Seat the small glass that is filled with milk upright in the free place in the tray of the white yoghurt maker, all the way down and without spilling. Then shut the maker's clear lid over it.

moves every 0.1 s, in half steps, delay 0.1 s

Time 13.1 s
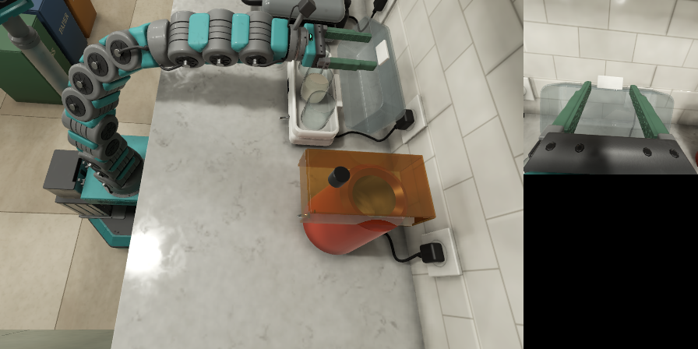C567 R576608366600499498498500400066e449628373

R526494500
R513498499
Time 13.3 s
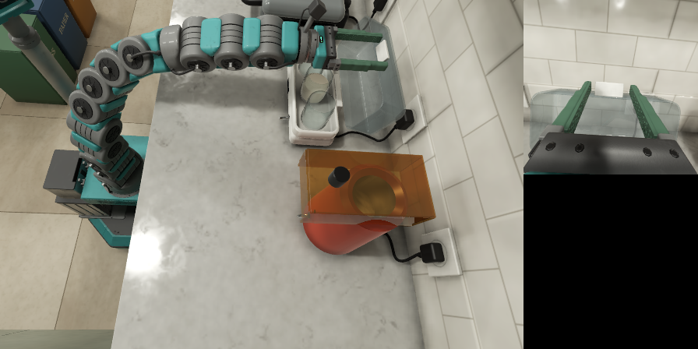C567 R580607366600497498498500400066e453629373

hold
hold
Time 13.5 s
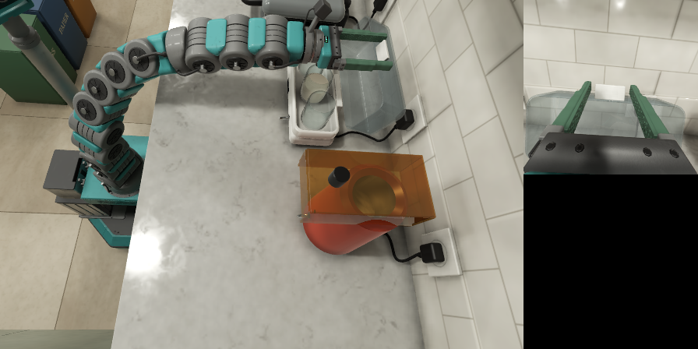C567 R581607366600497498498500400066e453630373

R497498499500500500479
hold
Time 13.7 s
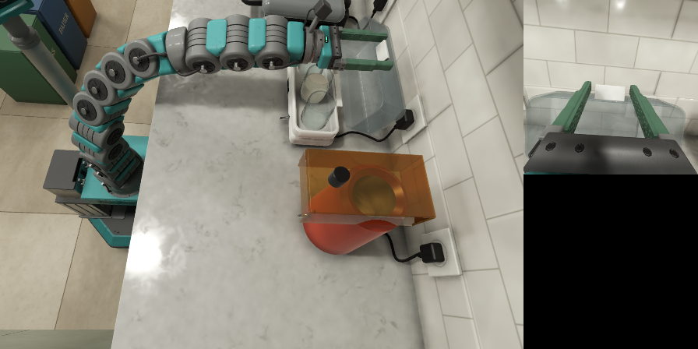C567 R581607366600497498498500400066e453630373

hold
hold
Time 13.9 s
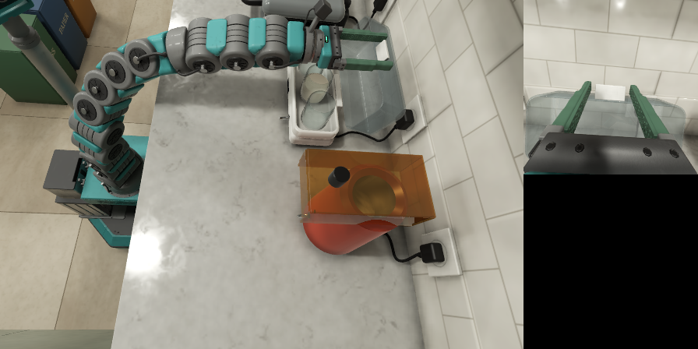C567 R581607366600497498498500400058e454630373

hold
hold
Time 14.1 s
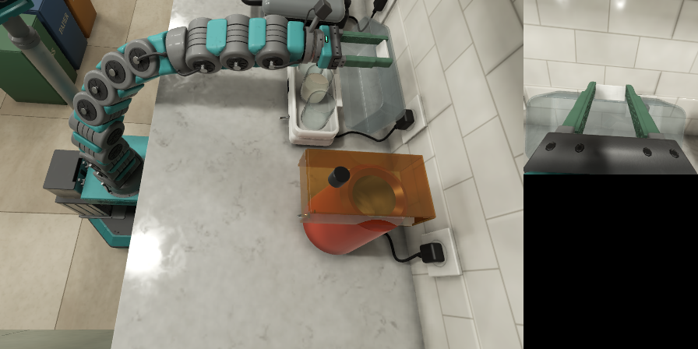C567 R581607367600497498498500400050e454630373

hold
R498498497499500498495
hold
